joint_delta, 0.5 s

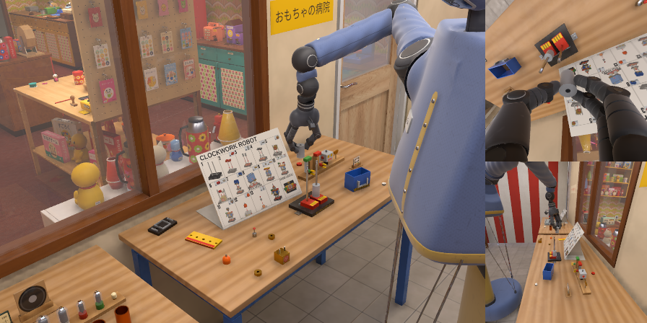R joints 56 101 -69 135 -82 -19 111, 378 -655 274, 7 -26 -96, 97 25 0, 19, tips 0 -21 176, 15 23 178, -15 20 178. Torso joints 883. Base. Camera 455 1033 1000, 8 -90 -42, -100 -7 -5

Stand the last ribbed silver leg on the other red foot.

R397516546499544483549485t500519493i500482493m500485494 T495 B500500500
